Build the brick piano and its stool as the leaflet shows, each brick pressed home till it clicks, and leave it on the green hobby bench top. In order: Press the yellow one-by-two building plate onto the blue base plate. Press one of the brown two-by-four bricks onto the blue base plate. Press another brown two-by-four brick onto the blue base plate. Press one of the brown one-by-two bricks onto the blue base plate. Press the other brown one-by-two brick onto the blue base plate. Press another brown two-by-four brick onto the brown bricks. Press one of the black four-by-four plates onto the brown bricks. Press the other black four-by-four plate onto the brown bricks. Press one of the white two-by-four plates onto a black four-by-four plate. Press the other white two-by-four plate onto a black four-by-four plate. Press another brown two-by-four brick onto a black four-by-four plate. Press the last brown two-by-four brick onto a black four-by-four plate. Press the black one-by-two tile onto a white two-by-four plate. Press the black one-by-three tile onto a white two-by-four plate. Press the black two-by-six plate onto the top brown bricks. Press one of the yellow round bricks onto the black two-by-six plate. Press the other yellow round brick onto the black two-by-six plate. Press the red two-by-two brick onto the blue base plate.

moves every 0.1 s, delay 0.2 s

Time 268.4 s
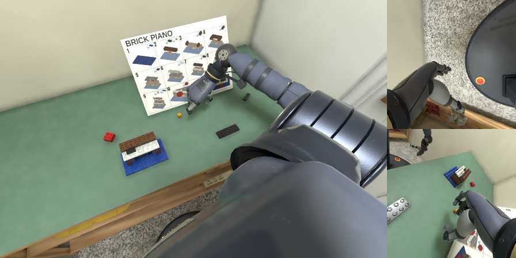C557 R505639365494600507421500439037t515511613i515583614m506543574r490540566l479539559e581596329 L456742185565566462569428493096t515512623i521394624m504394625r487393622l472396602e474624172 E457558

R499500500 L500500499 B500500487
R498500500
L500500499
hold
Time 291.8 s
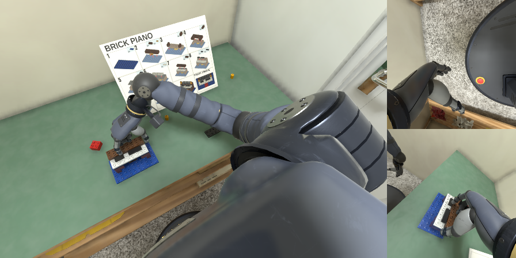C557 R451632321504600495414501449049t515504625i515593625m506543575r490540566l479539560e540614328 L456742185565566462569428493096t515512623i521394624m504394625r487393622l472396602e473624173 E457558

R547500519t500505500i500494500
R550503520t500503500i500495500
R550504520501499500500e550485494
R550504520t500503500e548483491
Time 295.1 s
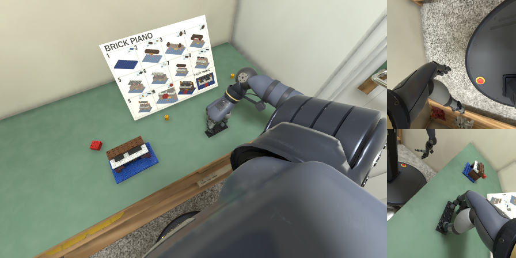C557 R524651351500600500415500447025t515519625i515575626m506543575r490540566l479539560e597595312 L456742185565566462569428493096t515512623i521394624m504394625r487393622l472396602e473624173 E457558

Rt500506500i500494500
Ri500494500
Rt500507499i500493499
R500502500t500508499i500497499
hold
Ri501492499m500500499
Rt501511497i502487498m500500497r500500498l500500498
Rt501515496i502483497r500500497l500500497
Rm500500497r500500497
Rm500500497r500500497l501501497
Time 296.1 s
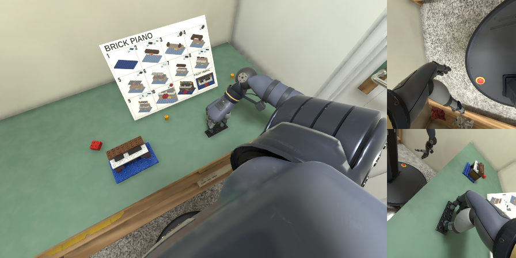C557 R524651351500600500415500447022t515521625i515573626m506544573r490540565l479539559e597595312 L456742185565566462569428493096t515512623i521394624m504394625r487393622l472396602e473624173 E457558

Rm500500497r500500497
hold
Rm500500497r500500497l500500498
R500501501
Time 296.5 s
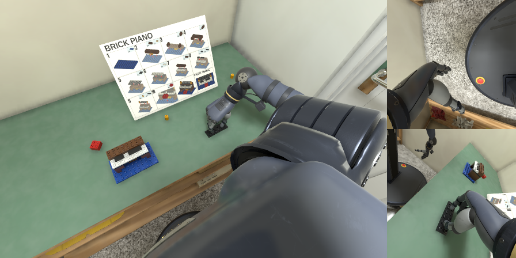C557 R524651351500600500415500447020t516522624i515572626m506544569r490540561l479540555e597595312 L456742185565566462569428493096t515512623i521394624m504394625r487393622l472396602e473624173 E457558

R500499501m500500497r500501497l500500498
R500496501
R500493500m500500497l500501499
R498487499
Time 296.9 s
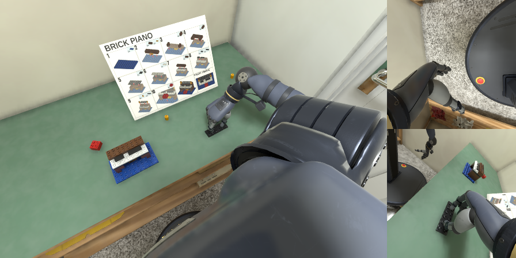C557 R524651351500600500415500447020t515522624i515572626m507544566r490541558l479540553e597595312 L456742185565566462569428493096t515512623i521394624m504394625r487393622l472396602e473624173 E457558

R496481498m500501498r499501499l500501499
R489474496
R480470493
R468471489r500502499l500501499
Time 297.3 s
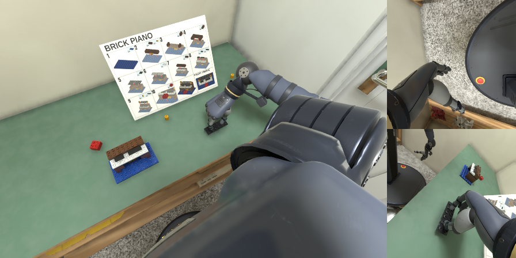C557 R522645351500600500415500447021t515522624i515572626m507544563r490541557l478541552e597594313 L456742185565566462569428493096t515512623i521394624m504394625r487393622l472396602e473624173 E457558

R458476485
R451483484
R449489483
R448492482
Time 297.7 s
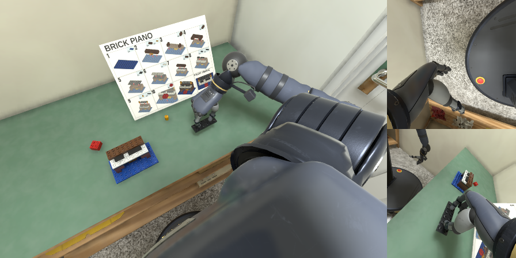C557 R510634346501600500415501447021t515522624i515572626m506545563r490543556l478542551e594592320 L456742185565566462569428493096t515512623i521394624m504394625r487393622l472396602e473624173 E457558

R448493482e458523515
R448493482e453524511
R447493482e451522510
R448493482e449518509
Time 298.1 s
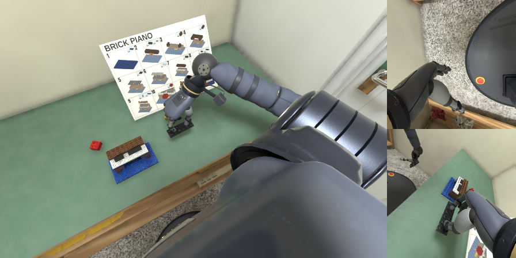C557 R486630338501600500415501447021t515522624i515572626m506545563r490543556l478542551e579599329 L456742185565566462569428493096t515512623i521394624m504394625r487393622l472396602e473624173 E457558

R448494482e448516506
R448494482
R450494482
R455497484
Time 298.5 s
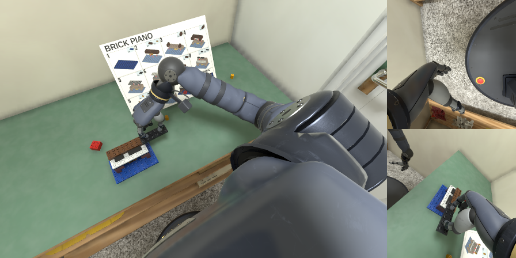C557 R463627330501600500415500447021t515522624i515572626m507545563r490543556l478542551e556607332 L456742185565566462569428493096t515512623i521394624m504394625r487393622l472396602e473624173 E457558

R461501487
R471506490
R481510493
R491511497
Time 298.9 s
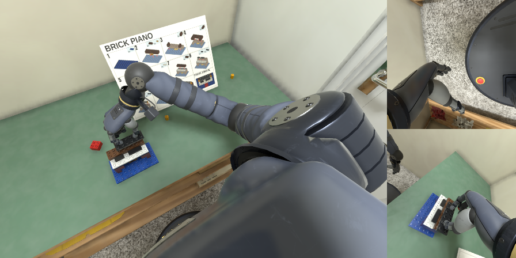C557 R445627323501600500415501447021t515522624i515572626m506545563r490543556l478542551e537610332 L456742185565566462569428493096t515512623i521394624m504394625r487393622l472396602e473624173 E457558

R497509499
R500505500
hold
R501501500501501500500
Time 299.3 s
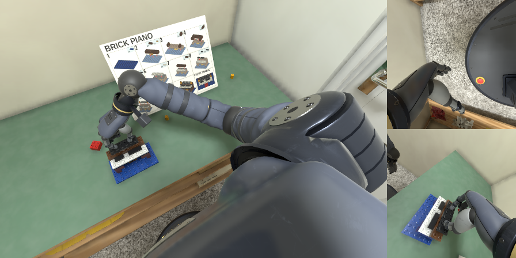C557 R441631322500600500415500447021t515522624i515572626m506545563r490543556l478542551e533611330 L456742185565566462569428493096t515512623i521394624m504394625r487393622l472396602e473624173 E457558

hold
R500500500500500500500
hold
hold
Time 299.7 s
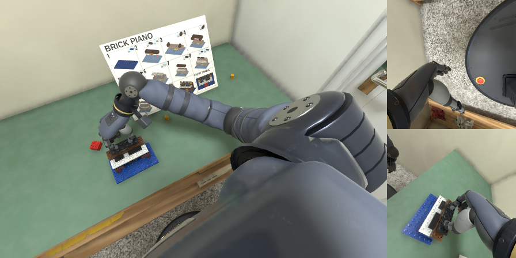C557 R441631322500600501415501447021t515522624i515572626m506545563r490543556l478542551e533611330 L456742185565566462569428493096t515512623i521394624m504394625r487393622l472396602e473624173 E457558

R499501500498500499500
R499501500496501498500
R499501501496501497500
R499502501496501497500
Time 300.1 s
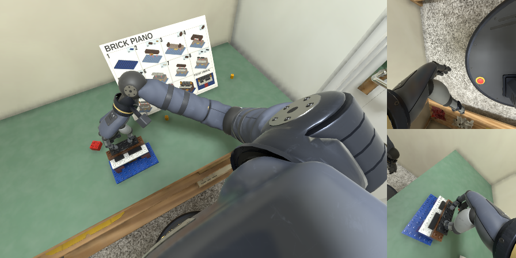C557 R441632322501600499415500447021t515522624i515572626m506545563r490543556l478542551e533611330 L456742185565566462569428493096t515512623i521394624m504394625r487393622l472396602e473624173 E457558

R499503500
R500503500
R500502500
R500502500
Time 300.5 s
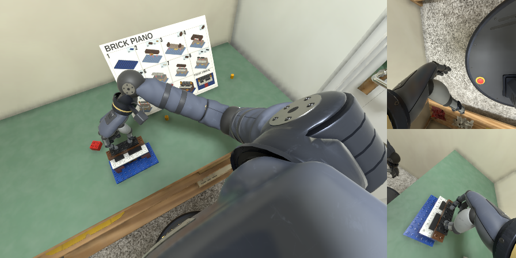C557 R441633322504600494414501448021t515522624i515572626m506545563r490543556l478542551e531611330 L456742185565566462569428493096t515512623i521394624m504394625r487393622l472396602e473624173 E457558

R500502500
Rt500511498i501489498
Rt500512498i501488498
Rt501513497i502487497
Rt501515497i502486497
R501505500
R501509500500500499500
R501512501
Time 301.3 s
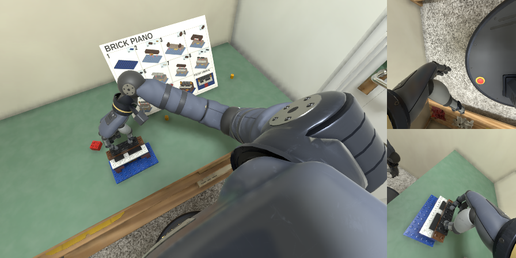C557 R441633322504600494414500448021t515522625i515571626m506545563r490543556l478542551e531611330 L456742185565566462569428493096t515512623i521394624m504394625r487393622l472396602e473624173 E457558

R502516501500499498500
R502519501
R502521501501500497500
R502520501
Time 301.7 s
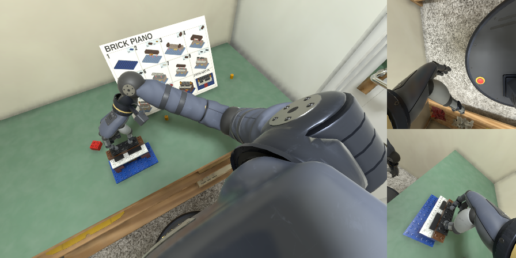C557 R440634322504600494415500448021t515522625i515571626m507545563r490543556l478542551e531611331 L456742186565566463569428493096t515512623i521394624m504394625r487393622l472396602e472624174 E457558

hold
hold
R502515501499500498500
R501510501
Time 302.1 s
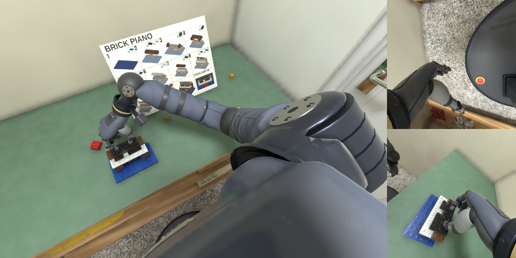C557 R440634323504600495415501448021t515521625i515570625m507545563r490543556l478542551e530611331 L455742186565566463569428493096t515512623i521394624m504394625r487393622l472396602e472624174 E457558

R500505500499500499500t500510498i501492498m500500502r500499502l500499501
R499501499t500500499i501502500m500499507r500497506l501498505
R499500499t499494500i500508500m500500508r500498508l501498508
Rt499493500i500510500m500500506r500499507l501498506
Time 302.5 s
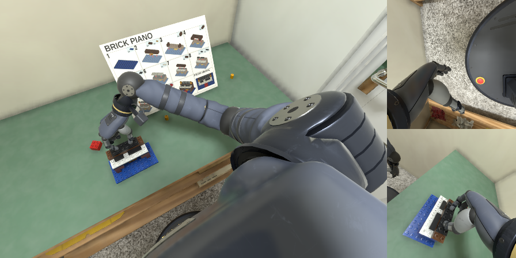C557 R440634322504600494415500448022t516521625i515570625m506544564r490542557l478541551e531611330 L456742185565566462569428493096t515512623i521394624m504394625r487393622l472396602e473624173 E457558

R500500499t499492500i500510500m500500505r500500504l500499504
Rt500494500i500504500r500500502
Rt500498500
hold
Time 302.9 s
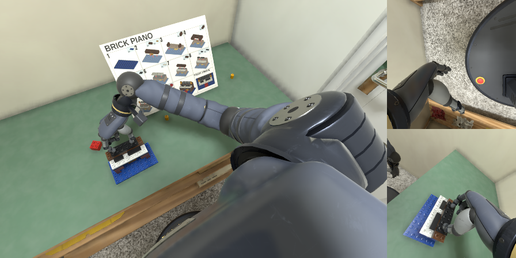C557 R440634321505600494415501448032t515515624i515579625m507544572r490541565l479539559e531611330 L456742185565566462569428493096t515512623i521394624m504394625r487393622l472396602e473624173 E457558

R500499500t501505500i500497500
R501495500500501500500t500511500i500489500
R502491502500502501500t500505500i500495500
R507487508500504501500t501509499i501491499m500500497r500500498l501501498
R515485514500507500500t500501500i500497500m500500501r500500501l501500500e513499503
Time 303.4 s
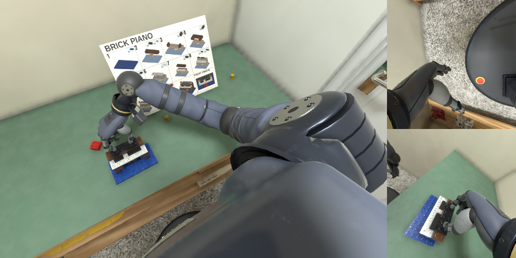C557 R440633321505600494414501448026t515519624i515576625m507544574r490541566l478539559e531611330 L456742185565566462569428493096t515512623i521394624m504394625r487393622l472396602e473624173 E457558

R525490524500510500500t500499500i499500500m500500501
R533496531500512500500t500502500i500497500m500500501r500500501
R537500535501514500500t500502500i500499500m500500501
R538502537501514500500t500503500i500496500m499500500
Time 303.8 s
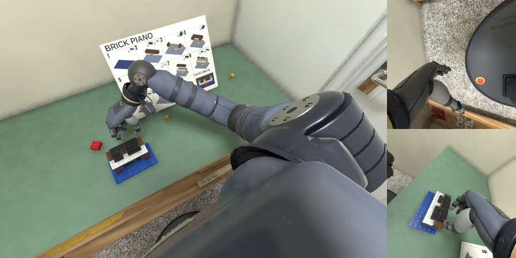C557 R446628328503600494410500457019t515523624i515570625m507544574r490541566l479539559e537610332 L456742185565566462569428493096t515512623i521394624m504394625r487393622l472396602e473624173 E457558

R538503537501514500500t500499500i500501500
R538503536501514500500t500499500
R538503537501514500500e534493495
R538502537500514500500e531492494
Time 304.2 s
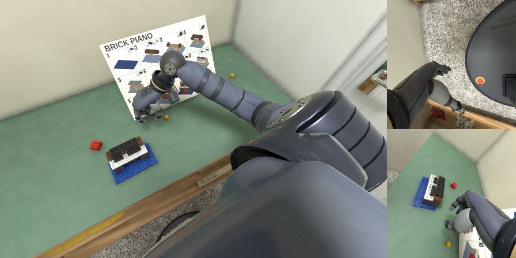C557 R464628345501600494402500479016t515525624i516568625m506544574r490541566l479539559e555607332 L456742185565566462569428493096t515512623i521394624m504394625r487393622l472396602e473624173 E457558

R538502536500514500500e530490494
R537503537501514499500e528489494
R537503537501514499500e524491494
R538502537501514499500
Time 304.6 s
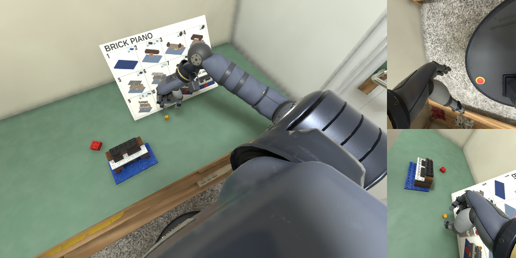C557 R480629361500600494400500500017t515524624i516569625m506544574r490541566l479539559e569604330 L456742185565566462569428493096t515512623i521394624m504394625r487393622l472396602e473624173 E457558

R538502536501514500500
R538503536501514500500
R538503537501514499500
R537502537501514499500
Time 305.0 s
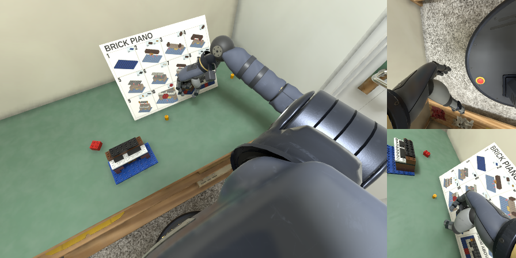C557 R497630378499600496402500521017t515524624i516569625m506544574r490541566l479539559e579600328 L456742185565566462569428493096t515512623i521394624m504394625r487393622l472396602e473624173 E457558

R537502537501514499500
R538503536501514499500
R538502536501514499500
R538502536502514499500
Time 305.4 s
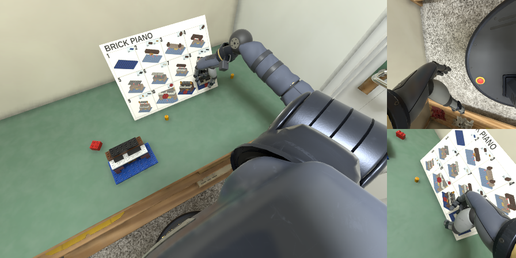C557 R513631394499600497409500541017t515524624i516569625m506544574r490541566l479539559e584596327 L456742185565566462569428493096t515512623i521394624m504394625r487393622l472396602e473624173 E457558

R537502537502514499500
R537502537501515499500
R537502537501515500500
R537503536501514499500
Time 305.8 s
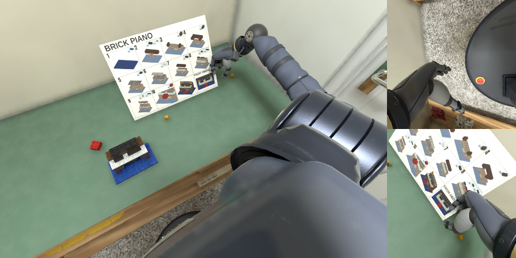C557 R529632410499600498420500559017t515524624i516569625m506544574r490541566l479539559e585594328 L456742185565566462569428493096t515512623i521394624m504394625r487393622l472396602e473624173 E457558

R533508532501513499500
R527514526501511499500
R517519517501509499500
R509521509501507499500
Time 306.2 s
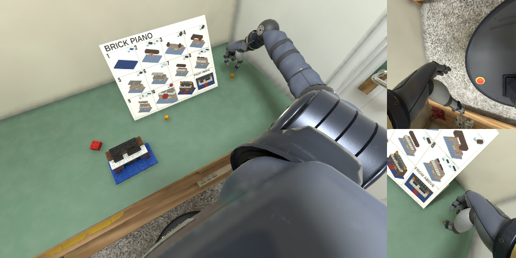C557 R544635425499600499433500575017t515524624i516569625m506544574r490541566l479539559e583591332 L456742185565566462569428493096t515512623i521394624m504394625r487393622l472396602e473624173 E457558

R503517503
R500511500
R499505500
hold
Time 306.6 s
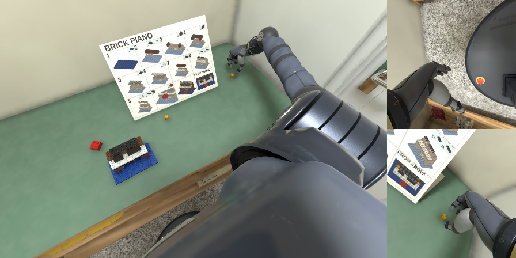C557 R548642428500600500439500580017t515524624i516569625m506544574r490541566l479539559e580593333 L456742185565566462569428493096t515512623i521394624m504394625r487393622l472396602e473624173 E457558

hold
R500500499
hold
R500501500
R499505501
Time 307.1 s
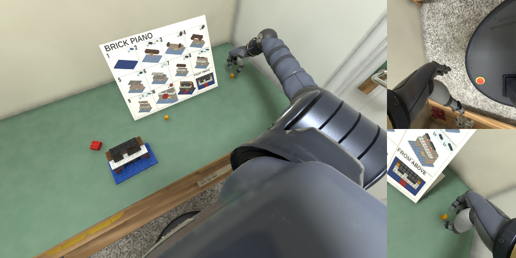C557 R547643428500600500439500580017t515524624i516569625m506544574r490541566l479539559e579593333 L456742185565566462569428493096t515512623i521394624m504394625r487393622l472396602e473624173 E457558

R499510501
R500515501
R500517501t500503500i500497500
R500513500
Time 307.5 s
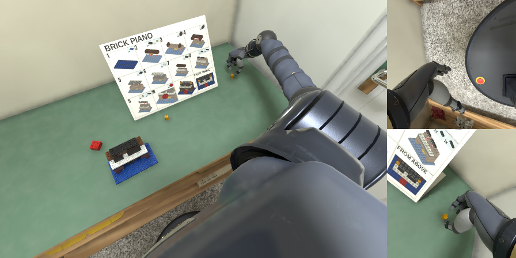C557 R547645428500600500439500580017t515524624i516569625m506544574r490541566l479539559e578594333 L456742185565566462569428493096t515512623i521394624m504394625r487393622l472396602e473624173 E457558

R500507500
R500503500t499504500i499496500
hold
R500501499t500503500i500496500
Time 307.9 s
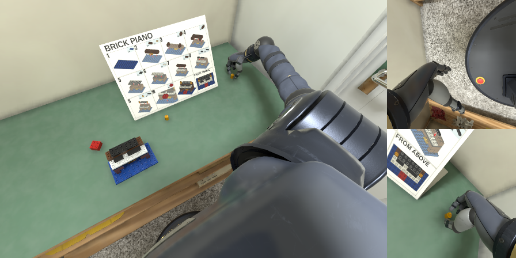C557 R547651429500600500439500580013t515527624i516567625m506544574r490541566l479539559e576595333 L456742185565566462569428493096t515512623i521394624m504394625r487393622l472396602e473624173 E457558

Rt500503500i500495500
R500501500t500503500i500495500
Rt500503500i500495500
Rt500499500i500499500
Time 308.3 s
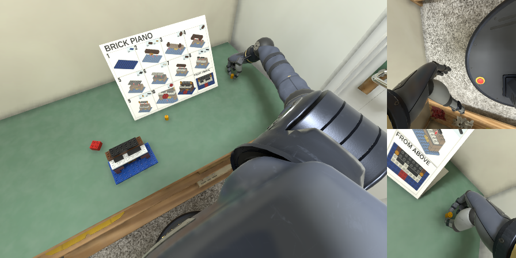C557 R547652429500600500439500580007t515531624i515562625m506544574r490541566l479539559e576596333 L456742185565566462569428493096t515512623i521394624m504394625r487393622l472396602e473624173 E457558

Rt501506498i501493497m501500499r500500499l500500499
Rt501513496i502487495m501500497r500500497l500500498
Rt502517494i503485494l501500497
Rm500500497r500500497
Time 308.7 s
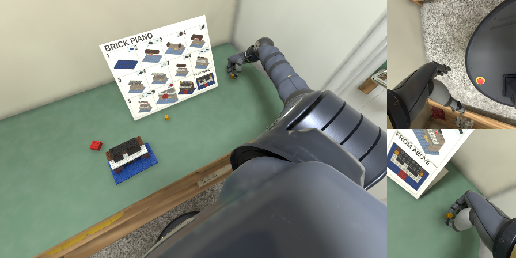C557 R547652429500600500439500580005t515531624i516560626m506544574r490541566l479539559e576596334 L456742185565566462569428493096t515512623i521394624m504394625r487393622l472396602e473624173 E457558

Rt502516495m500500497r500500497l501501497
Ri502485494m500500497r500500497
Rt501512496i501487495m500500497r500500497l500500498
Rt501507498i500492498m500500497r500501497l500500498
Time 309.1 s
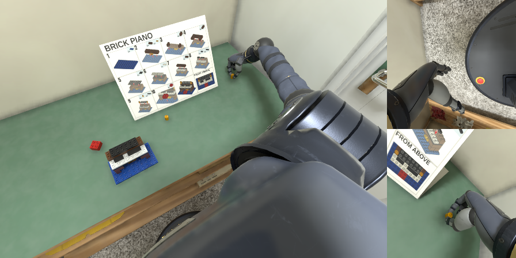C557 R547652429500600500439500580002t515534623i517558625m507544570r490540562l479539556e576596334 L456742185565566462569428493096t515512623i521394624m504394625r487393622l472396602e473624173 E457558

Rt501506499i501494499m500500497l500500498
R500496499i501494498m500500497r500501498l500501498
R500492499m500501498
R498484498r499501499l500501499
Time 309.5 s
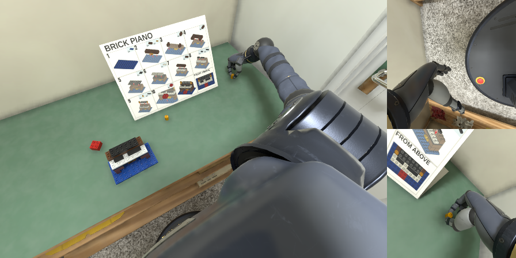C557 R547652429500600500439500580004t515533624i516559625m507544566r490541558l479540553e576596334 L456742185565566462569428493096t515512623i521394624m504394625r487393622l472396602e473624173 E457558

R495474495500499500500
R487468487500497500500
R477468477500497500500t501508498i501493498l500501500
R468474469500497500500i501492497m500500499r500501499
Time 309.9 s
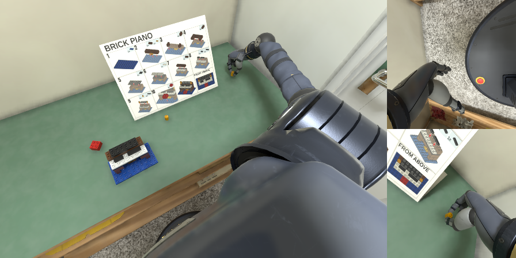C557 R546645427500600500439500579004t515533624i516559625m507545564r490542557l479541551e579594333 L456742185565566462569428493096t515512623i521394624m504394625r487393622l472396602e473624173 E457558

R464482465500497500500t501510497i501490497
R461490463499496501500t502512496i502489496
R460494463499496501500t502513496i502487496
R460496463500496500500t502515495i503485495e497512490
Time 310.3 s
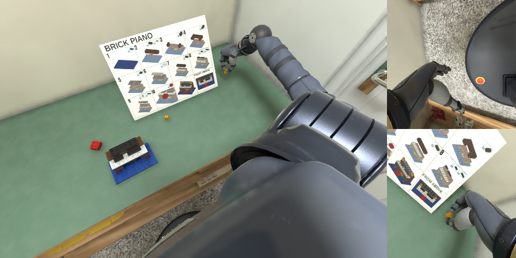C557 R534634416500600501435499576004t515533624i516559625m507545563r490543556l478542551e586594327 L456742185565566462569428493096t515512623i521394624m504394625r487393622l472396602e473624173 E457558

R460497462500497500500i503484494
R460497462500497501500l500500499
R460497462500496500500
R460497462499496500500
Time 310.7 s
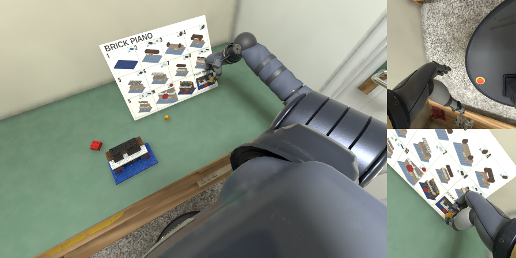C557 R517632399500600501431499573003t515534624i517558625m507545563r490543556l478542551e585599323 L456742185565566462569428493096t515512623i521394624m504394625r487393622l472396602e473624173 E457558

R460496463499497501500
R461497463500497500500
R460497462500496500500
R460497462500496500500
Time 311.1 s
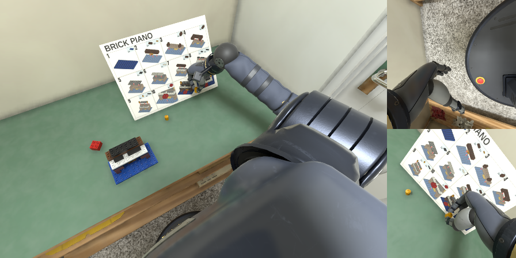C557 R502630384500600501428499570003t515534624i517558625m507545563r490543556l478542551e581603321 L456742185565566462569428493096t515512623i521394624m504394625r487393622l472396602e473624173 E457558

R460496462500496501500
R461496463500497501500
R461497463499497500500
R460497462499496500500e463516497
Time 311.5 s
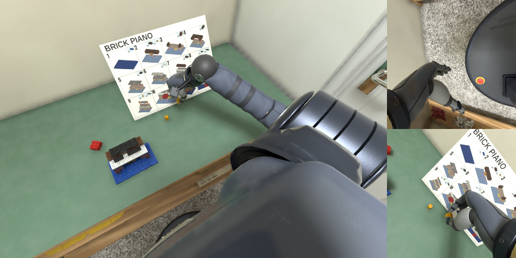C557 R483629366499600501424499565003t515534624i517558625m507545563r490543556l478542550e572609322 L456742185565566462569428493096t515512623i521394624m504394625r487393622l472396602e473624173 E457558

R460497462500496500500
R460496462500496500500t502513496i501488496
R460496462500497500500t502508498i500493498m500500499
R460497462500497501500t502509497i501491497
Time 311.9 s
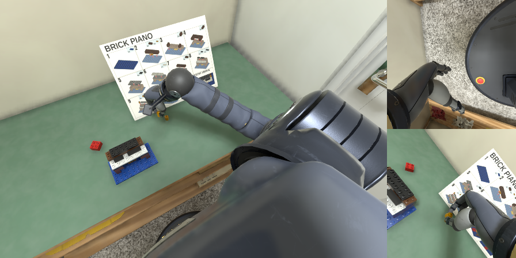C557 R468628352499600501421499562003t515534624i517558625m507545563r490543556l478542550e557616321 L456742185565566462569428493096t515512623i521394624m504394625r487393622l472396602e473624173 E457558

R461497463500496501500t501508497i501492497
R461497463500496500500i501491497
R461498463500497500500
R463500464500497501500
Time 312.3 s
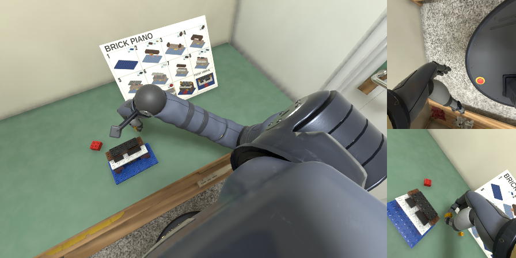C557 R449626333499600501418498557004t516533624i516559625m507545562r490543556l478542550e539620318 L456742185565566462569428493096t515512623i521394624m504394625r487393622l472396602e473624173 E457558

R467502468500497501500t501510498e470497497
R473505474500497500500e479493508
R481510483t501510497i502490496e488492511
R490512490t501511496i502488496e497495508
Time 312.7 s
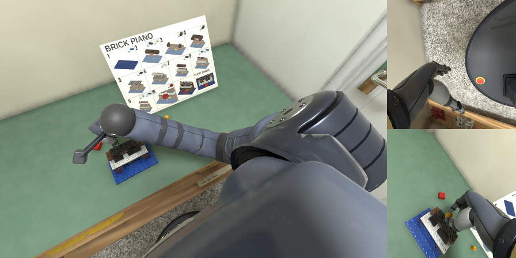C557 R434626318499600501415498553004t516533624i516559625m507545562r490543556l478542550e523620314 L456742185565566462569428493096t515512623i521394624m504394625r487393622l472396602e473624174 E457558

R496510496t501512496
R500507499
R501504500
hold
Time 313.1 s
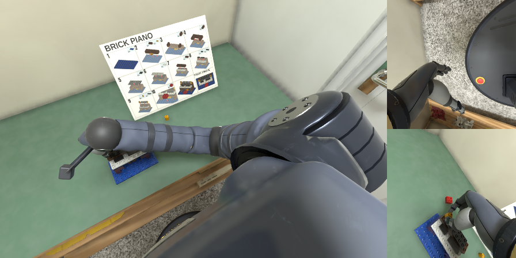C557 R428630312499600501415498552003t516534624i516559625m507545562r490543556l478542550e520618317 L456742185565566462569428493096t515512623i521394624m504394625r487393622l472396602e473624173 E457558

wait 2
R500500500
hold
R502502500501499501500
R503504499
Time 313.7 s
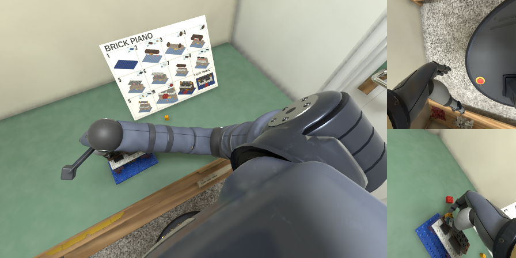C557 R428631313499600501415498552003t516534624i516559625m507545562r490543556l478542550e521618317 L456742185565566462569428493096t515512623i521394624m504394625r487393622l472396602e473624173 E457558

R503505499
R501504500
R500503500t500511496
R500502500
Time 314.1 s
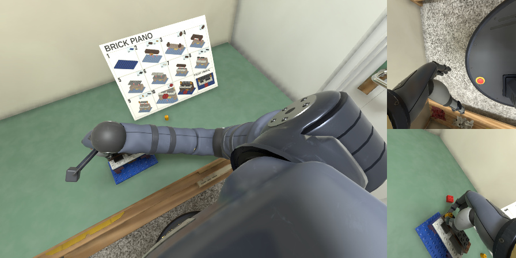C557 R429633312498600502414497551003t516534624i516559625m507545562r490543556l478542550e523619316 L456742185565566462569428493096t515512623i521394624m504394625r487393622l472396602e473624173 E457558

R501502500
Rt500513496i502486495
R501502500500500500500t501514496i503484494
hold
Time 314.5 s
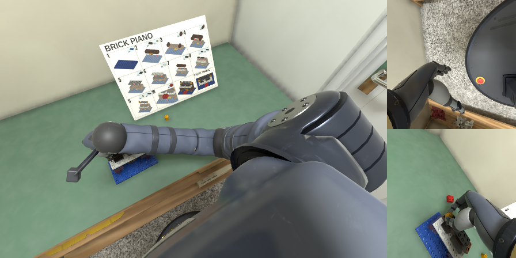C557 R429633312498600502414497551003t516534623i516559625m507545562r490543556l478542550e523619316 L456742185565566462569428493096t515512623i521394624m504394625r487393622l472396602e473624173 E457558

hold
hold
R501502500
hold
